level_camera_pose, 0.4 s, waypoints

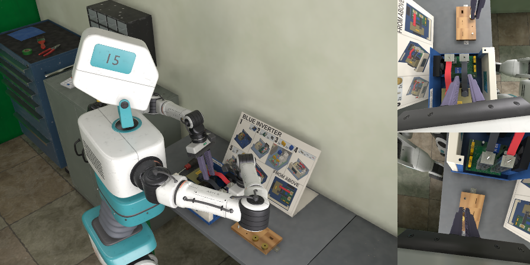R 131 1178 1113, 0 100 0, 73 0 69, 8. L 2 1146 1315, 20 96 -18, -64 -1 -77, 27. Base. Camera 1285, -2 58 82, 100 4 0
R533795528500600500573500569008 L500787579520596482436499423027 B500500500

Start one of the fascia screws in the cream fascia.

R517785542500600500573500569000 L488784595520598491482495402020
